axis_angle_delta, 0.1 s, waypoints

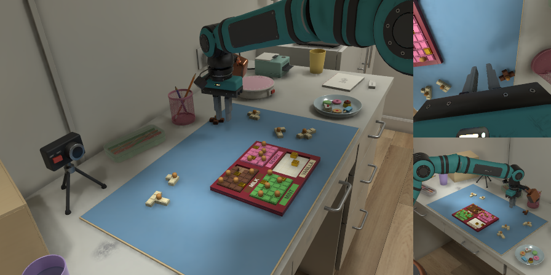R 835 -277 71, 0 0 -100, 98 19 0, 20. Camera 261 430 527, 59 -64 -50, -77 -64 -9

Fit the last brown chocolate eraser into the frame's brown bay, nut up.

position: 7.2 -5.5 -1.0; rotation: -0.59 -0.14 -0.79 0.4
